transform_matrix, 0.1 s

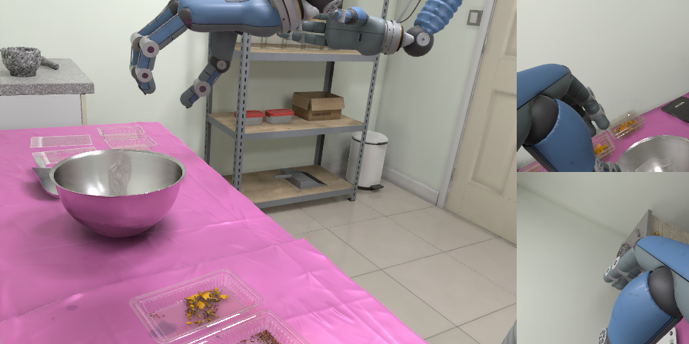R 751 -324 437, 60 79 11, 80 -60 -7, 154, tips 26 -17 196, 37 167 199, 7 168 200, -22 168 194. L 900 159 312, 45 13 -88, -67 -61 -43, 61, tips 26 -31 198, 37 -118 200, 7 -118 199, -22 -119 194. Camera 527 892 466, 24 -90 -36, -96 -28 8
right matrix: -0.005 0.799 0.601 0.751 -0.129 -0.597 0.792 -0.324 0.992 -0.074 0.106 0.437; gripper: 0.154; thumb: 0.026 -0.017 0.196; index: 0.037 0.167 0.199; middle: 0.007 0.168 0.200; ring: -0.022 0.168 0.194
left matrix: 0.589 -0.672 0.449 0.900 -0.786 -0.605 0.126 0.159 0.187 -0.427 -0.885 0.312; gripper: 0.061; thumb: 0.026 -0.031 0.198; index: 0.037 -0.118 0.200; middle: 0.007 -0.118 0.199; ring: -0.022 -0.119 0.194

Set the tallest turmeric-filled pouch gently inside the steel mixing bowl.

right matrix: -0.005 0.798 0.602 0.751 -0.127 -0.598 0.792 -0.324 0.992 -0.073 0.104 0.437
left matrix: 0.594 -0.675 0.439 0.898 -0.785 -0.606 0.129 0.159 0.179 -0.421 -0.889 0.313; gripper: 0.060
